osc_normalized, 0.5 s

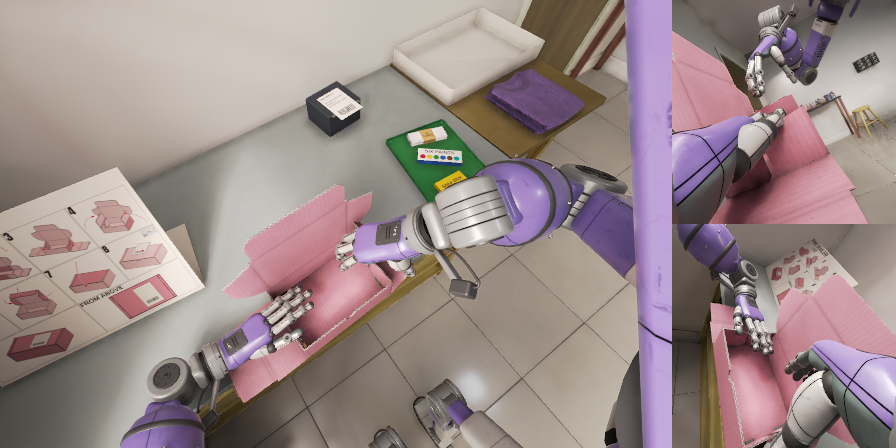R 380 -44 951, 2 -7 -100, 69 73 -4, 96, tips 15 -12 123, 21 106 124, 4 106 125, -12 107 121. L 410 146 796, -10 -62 -78, -13 78 -61, 29, tips 54 -104 74, 27 -143 96, 5 -153 102, -18 -143 99. Base. Camera 243 101 1453, 44 -24 -87, -56 -83 -6

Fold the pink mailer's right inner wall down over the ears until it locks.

[0.144, -0.524, 0.046, 0.091, -0.048, 0.571, -0.99, 0.000, 0.019, 0.006, 0.000, -0.022, 0.006, 0.000, -0.007, 0.000, 0.000, -0.009, 0.000, 0.000, 0.000, 0.000, 0.000, 0.000, 0.000, 0.24, 0.006, 0.001, 0.002, 0.000, 0.000, 0.000, 0.000, 0.000, 0.000, -0.003, -0.007, -0.006, 0.000, 0.000, 0.000]
